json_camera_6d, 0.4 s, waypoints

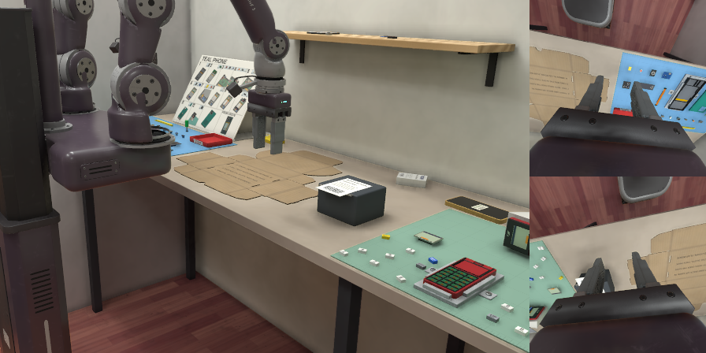R 7 -70 1168, -3 95 31, -64 -26 72, 50. L -369 -258 1558, -2 96 29, -64 -24 73, 50. Base. Camera 1306, 2 -95 -30
{"right": {"position": [0.007, -0.070, 1.168], "rotation": [-0.765, 0.177, -0.619, -0.643, -0.257, 0.721], "gripper": 0.050}, "left": {"position": [-0.369, -0.258, 1.558], "rotation": [-0.765, 0.175, -0.620, -0.644, -0.237, 0.727], "gripper": 0.050}, "base": [0.000, 0.000, 0.000]}

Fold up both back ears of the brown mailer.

{"right": {"position": [0.045, -0.049, 1.269], "rotation": [-0.765, 0.175, -0.620, -0.644, -0.246, 0.725], "gripper": 0.050}, "left": {"position": [-0.281, -0.208, 1.605], "rotation": [-0.765, 0.176, -0.620, -0.644, -0.246, 0.725], "gripper": 0.050}, "base": [0.000, 0.000, 0.000]}
